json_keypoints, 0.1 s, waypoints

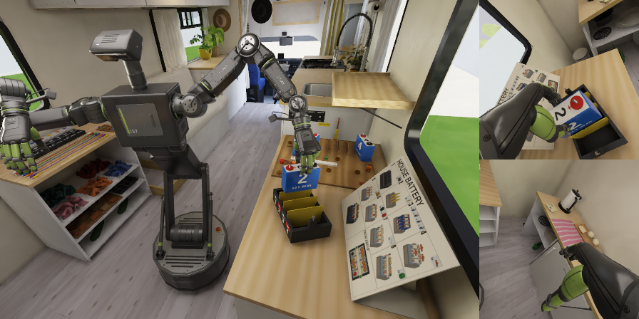R 380 -214 382, 0 -1 -100, 92 39 0, 96, tips 15 -12 123, 21 106 124, 4 106 125, -13 107 122, -28 104 102. L 250 640 241, 0 1 -100, -98 -22 0, 42, tips 15 -19 124, 24 -76 125, 7 -76 126, -10 -43 56, -22 -42 51. Base. Camera 910 485 726, -82 -9 -56, -6 100 -7
{"right": {"points": [379.3, -213.6, 501.8, 326.4, -236.8, 381.7, 433.1, -191.5, 381.9], "thumb": [15.0, -12.1, 123.1], "index": [21.1, 105.7, 124.2], "middle": [4.0, 106.3, 125.3], "ring": [-12.5, 106.7, 121.6], "little": [-28.1, 104.4, 102.2]}, "left": {"points": [250.4, 638.5, 360.9, 219.9, 632.9, 241.0, 280.1, 646.4, 240.9], "thumb": [15.2, -19.2, 124.3], "index": [23.5, -75.9, 125.3], "middle": [6.5, -76.0, 125.7], "ring": [-9.8, -42.6, 56.3], "little": [-22.0, -41.8, 50.9]}, "base": [0.0, 0.0, 0.000]}

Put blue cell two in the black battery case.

{"right": {"points": [380.9, -211.4, 501.6, 327.8, -234.9, 381.6, 434.5, -189.6, 381.6], "thumb": [14.9, -12.0, 123.1]}, "left": {"points": [251.8, 640.5, 363.2, 228.5, 636.1, 243.3, 274.3, 646.3, 243.2], "thumb": [18.3, -56.0, 111.1], "index": [21.6, -55.1, 120.2], "middle": [5.7, -56.3, 119.0], "ring": [-10.0, -42.0, 56.5], "little": [-20.9, -40.1, 52.5]}, "base": [0.2, 0.6, 0.000]}
